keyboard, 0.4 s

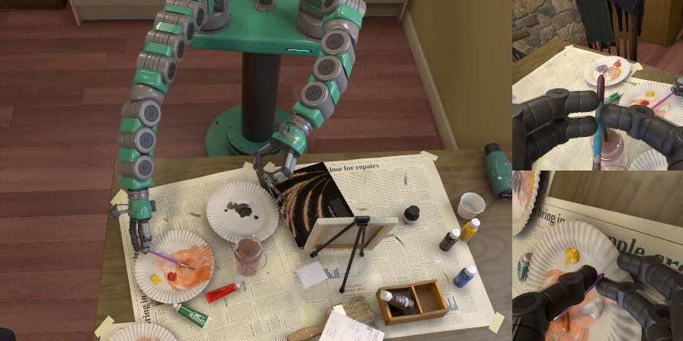R -282 1321 623, 8 70 -71, -52 63 57, 7, tips 0 -9 146, 12 25 147, -12 6 145. L 50 1016 673, -57 37 -73, -68 28 68, 1, tips 0 11 130, 12 -7 130, -12 -7 130. Camera 1365, 3 83 56, 100 -3 0

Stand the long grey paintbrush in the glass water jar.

R> r1 thumb 0 -3 1 middle 0 4 0 L> a5 s8 q1 x1
